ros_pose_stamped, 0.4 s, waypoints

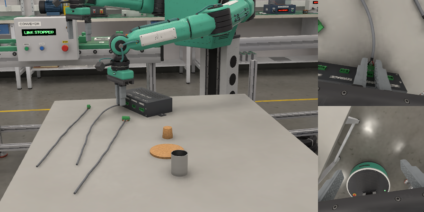R 683 -159 1033, 0 0 -100, 0 -100 0, 110. L 763 171 833, 1 -1 -100, -20 -98 1, 14. Camera 1709 1228 1238, -71 -65 -29, -67 74 -1
right_pose: {position: {x: 0.6827, y: -0.1592, z: 1.0334}, orientation: {x: 1.000, y: -0.001, z: -0.001, w: 0.000}}
right_gripper: {position: 0.1100}
left_pose: {position: {x: 0.7628, y: 0.1714, z: 0.8331}, orientation: {x: 0.995, y: -0.102, z: 0.006, w: 0.005}}
left_gripper: {position: 0.0139}

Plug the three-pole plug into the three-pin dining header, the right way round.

right_pose: {position: {x: 0.6825, y: -0.1589, z: 1.0333}, orientation: {x: 1.000, y: 0.000, z: -0.001, w: 0.001}}
left_pose: {position: {x: 0.7568, y: 0.1723, z: 0.8337}, orientation: {x: 0.994, y: -0.106, z: 0.001, w: 0.001}}
left_gripper: {position: 0.0000}
